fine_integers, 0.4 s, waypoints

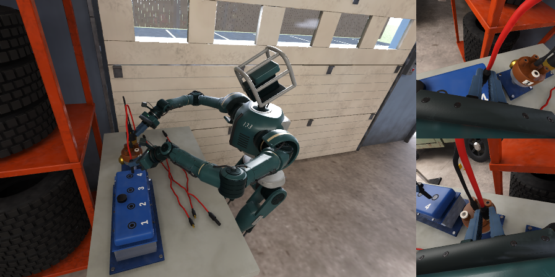R 602 -235 203, 75 40 -53, 47 -88 0, 14. L 632 14 203, 72 -45 -53, -53 -85 -1, 12. Base. Camera 603 813 839, -31 -78 -54, -95 31 8
60153,-23506,20269,-24798,-6140,-13777,1448,63245,1350,20266,24406,-7121,13535,1248,0,0,0

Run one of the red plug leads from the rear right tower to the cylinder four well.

64425,-21634,19747,-24801,-6132,-13809,37,64653,1549,18610,24386,-7106,13575,44,-4,2,-3
